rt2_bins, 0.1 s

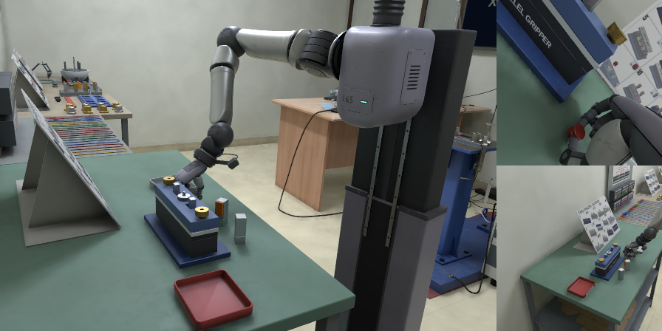R 381 -301 4, 0 0 -100, 99 -15 0, 6, tips 15 26 90, 15 51 92, 6 38 53, -8 36 47. Base. Camera 886 547 436, -61 -73 -31, -78 63 5

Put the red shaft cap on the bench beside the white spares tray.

0 128 129 128 128 128 128 255 128 128 128 128 128 128 128 128 128 128 128 128 128 128 128
